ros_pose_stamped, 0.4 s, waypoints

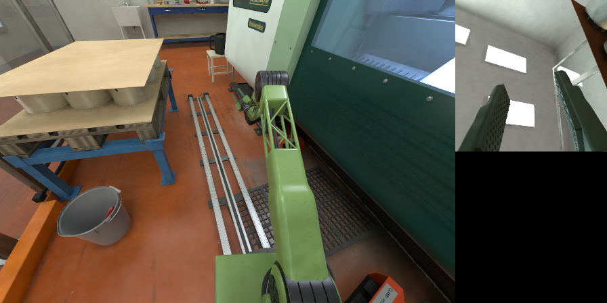R 1195 69 567, 78 45 44, -4 74 -67, 48. Base. Head -3 44. Camera 22 190 1089, 72 -4 -69, -5 -100 0
pose: {position: {x: 1.1945, y: 0.0686, z: 0.5668}, orientation: {x: -0.334, y: 0.409, z: -0.137, w: 0.838}}
gripper: {position: 0.0485}
base: {forward: 0.0000, left: 0.0000, turn_left: 0.000}
head: {pan: -0.053, tilt: 0.767}

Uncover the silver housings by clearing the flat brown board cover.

pose: {position: {x: 1.1983, y: 0.1132, z: 0.6720}, orientation: {x: -0.485, y: 0.247, z: -0.076, w: 0.835}}
base: {forward: 0.0001, left: 0.0000, turn_left: 0.000}
head: {pan: -0.052, tilt: 0.768}
